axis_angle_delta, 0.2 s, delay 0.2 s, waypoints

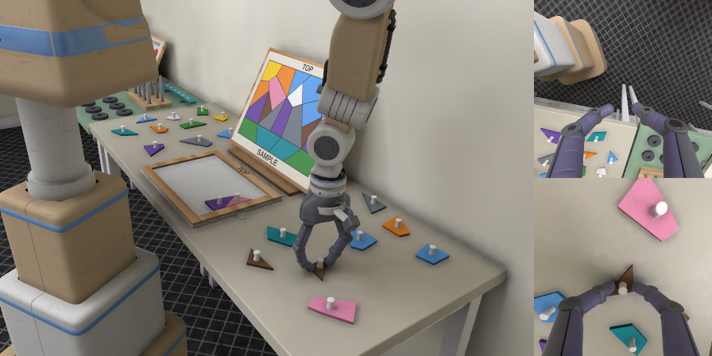R 100 -523 19, 0 0 -100, -76 64 0, 24, tips 0 -20 146, 0 21 147. L 270 410 172, 0 0 -100, 26 97 0, 25, tips 0 21 146, 0 -21 146. Base. Camera -551 -731 528, 80 39 -45, 45 -89 2

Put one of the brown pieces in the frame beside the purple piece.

right position: 0.1 -0.1 0.2; rotation: -0.86 -0.48 0.16 0.1; gripper: 2.3; thumb: 0.0 0.1 0.0; index: 0.0 -0.2 0.0
left position: 0.0 0.0 0.0; rotation: -0.11 0.26 -0.96 0.2; index: 0.0 0.0 0.0
base: 0.0 0.0 0.0
